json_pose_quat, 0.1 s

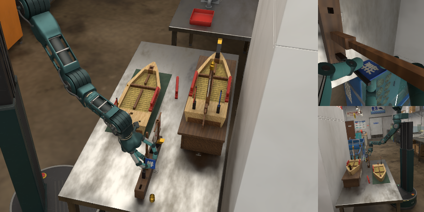R 443 -447 158, 56 -27 -78, 39 -75 54, 32, tips 0 -24 152, 21 12 152, -21 12 152. Base. Camera 214 -1454 1294, 19 74 -64, 97 -23 2
{"arm": {"position": [0.443, -0.447, 0.158], "rotation": [0.225, 0.902, 0.277, 0.243], "gripper": 0.032, "thumb": [0.000, -0.024, 0.152], "index": [0.021, 0.012, 0.152], "middle": [-0.021, 0.012, 0.152]}, "base": [0.000, 0.000, 0.000]}

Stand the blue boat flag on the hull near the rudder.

{"arm": {"gripper": 0.030, "thumb": [0.000, -0.022, 0.152], "index": [0.018, 0.011, 0.152], "middle": [-0.019, 0.011, 0.152]}}
